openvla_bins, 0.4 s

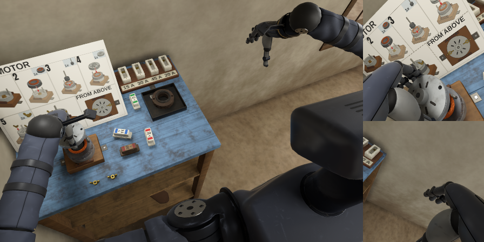R 259 -237 839, -3 54 84, -32 -81 50, 96, tips 15 -12 123, 21 106 124, 4 106 125, -13 107 122, -28 104 102. L -349 40 773, -4 53 85, 46 76 -46, 82, tips 15 1 125, 21 -96 125, 4 -96 126, -13 -92 122, -28 -93 108. Base. Camera 844, 3 -54 -84

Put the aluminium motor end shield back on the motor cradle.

128 128 128 128 128 128 255 128 128 128 128 128 128 128 128 128 128 128 128 128 128 128 127 140 147 127 127 127 179 128 128 128 128 128 128 128 128 128 128 128 128 128 128 128 128 128 128
